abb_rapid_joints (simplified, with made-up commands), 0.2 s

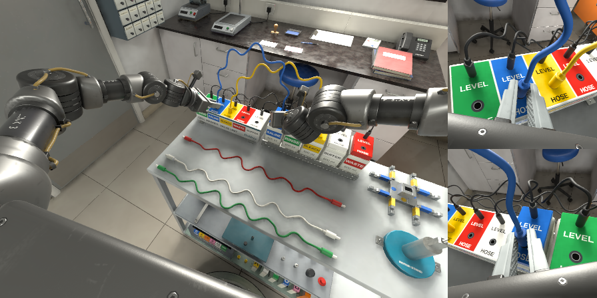R joints 95 8 -116 91 -36 -44 -36, 682 2 149, 78 24 -57, 30 -95 0, 14. L joints 78 45 -100 78 -16 1 -97, 729 264 100, 65 -50 -58, -61 -79 -1, 14. Torso joints 744. Base. Camera 116 24 614, 60 20 -78, 32 -95 0
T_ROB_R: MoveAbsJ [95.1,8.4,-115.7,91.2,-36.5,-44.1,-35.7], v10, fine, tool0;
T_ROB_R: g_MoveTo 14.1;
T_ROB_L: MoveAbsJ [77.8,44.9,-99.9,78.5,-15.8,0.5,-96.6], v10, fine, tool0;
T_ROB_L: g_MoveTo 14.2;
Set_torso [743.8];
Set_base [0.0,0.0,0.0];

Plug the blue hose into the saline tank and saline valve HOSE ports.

T_ROB_R: MoveAbsJ [92.8,7.4,-116.5,86.4,-34.9,-39.3,-38.0], v100, fine, tool0;
T_ROB_R: g_MoveTo 0.2;
T_ROB_L: MoveAbsJ [76.7,41.6,-100.9,72.8,-17.3,3.2,-96.8], v150, fine, tool0;
T_ROB_L: g_MoveTo 0.0;
Set_torso [742.0];
Set_base [0.1,0.0,0.0];
